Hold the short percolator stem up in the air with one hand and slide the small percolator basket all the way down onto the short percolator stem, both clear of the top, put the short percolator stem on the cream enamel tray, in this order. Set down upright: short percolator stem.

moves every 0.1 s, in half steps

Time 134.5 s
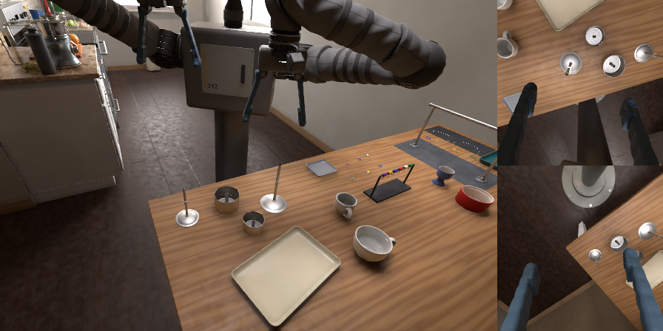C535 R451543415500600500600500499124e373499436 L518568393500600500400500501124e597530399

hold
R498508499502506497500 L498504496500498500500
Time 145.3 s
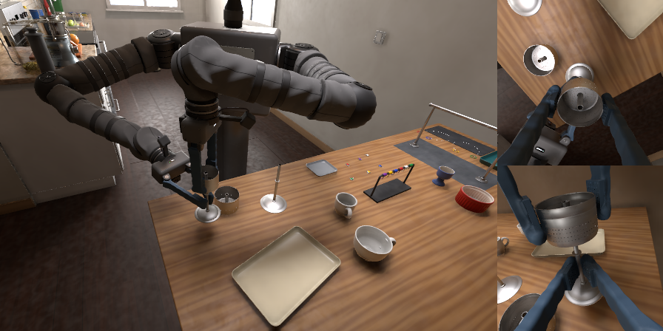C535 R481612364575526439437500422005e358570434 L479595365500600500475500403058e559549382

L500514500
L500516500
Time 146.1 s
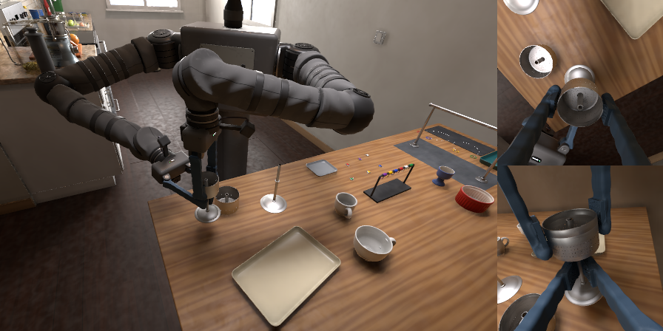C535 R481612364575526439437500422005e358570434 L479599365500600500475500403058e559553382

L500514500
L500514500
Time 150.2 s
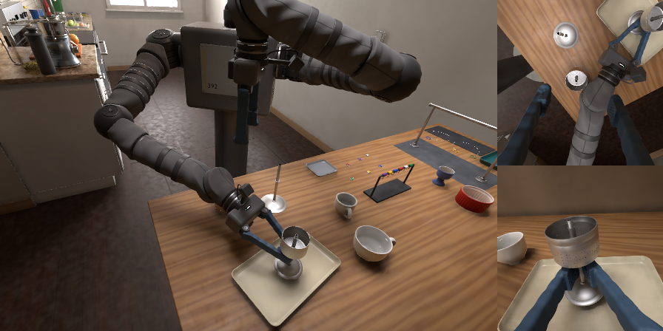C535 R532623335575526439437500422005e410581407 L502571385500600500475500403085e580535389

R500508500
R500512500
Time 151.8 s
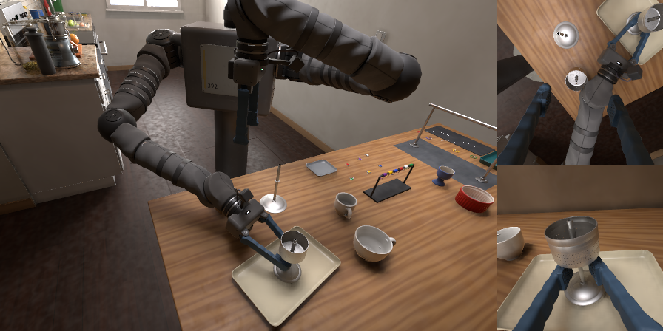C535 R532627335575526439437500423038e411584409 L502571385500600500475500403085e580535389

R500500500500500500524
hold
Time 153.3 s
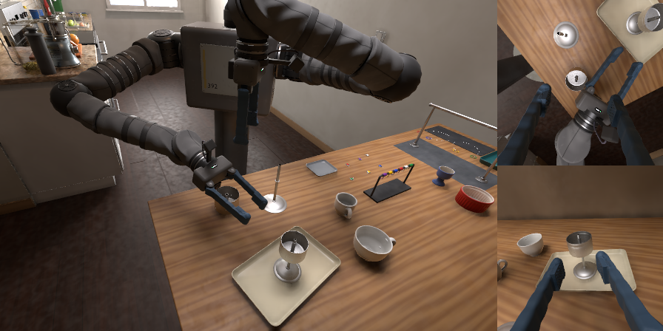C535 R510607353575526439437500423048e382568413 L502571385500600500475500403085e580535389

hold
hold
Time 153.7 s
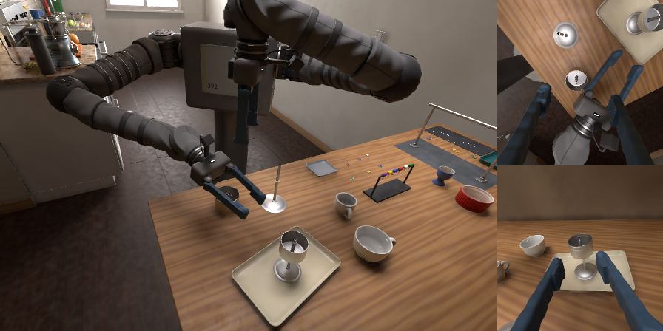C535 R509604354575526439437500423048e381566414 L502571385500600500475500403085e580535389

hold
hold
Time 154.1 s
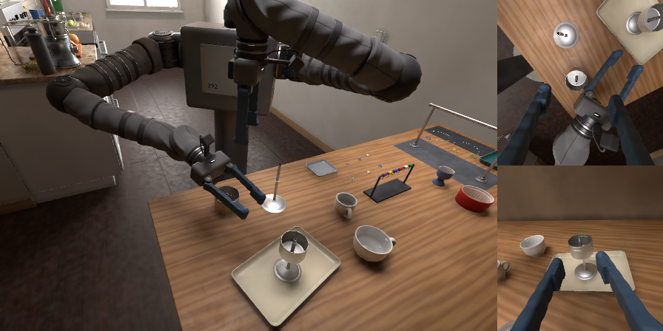C535 R509604354575526439437500423048e381566414 L502571385500600500475500403085e580535389

hold
hold
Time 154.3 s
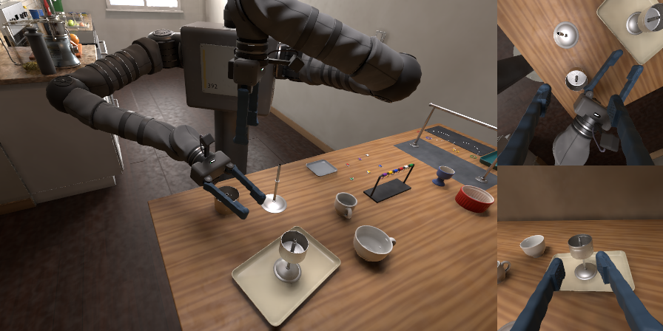C535 R509604354575526439437500423048e381566414 L502571385500600500475500403085e580535389

done
